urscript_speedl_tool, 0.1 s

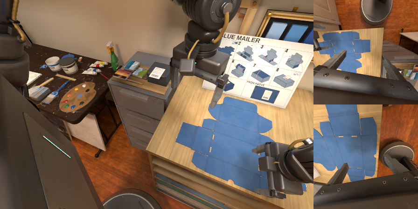R 298 487 145, -3 97 23, -24 22 -95, 106. L 88 283 284, 2 100 -1, -76 2 65, 110. Base. Camera 584, -2 76 65, 100 3 0

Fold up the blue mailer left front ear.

speedl(in_tool([0.060, -0.172, 0.069, -0.19, -0.36, 0.28]), a=5) # right
rq_move(46) # right
speedl(in_tool([0.001, 0.009, 0.087, 0.17, -0.05, -1.24]), a=5) # left
rq_move(16) # left
set_base([0.000, 0.000, 0.00])
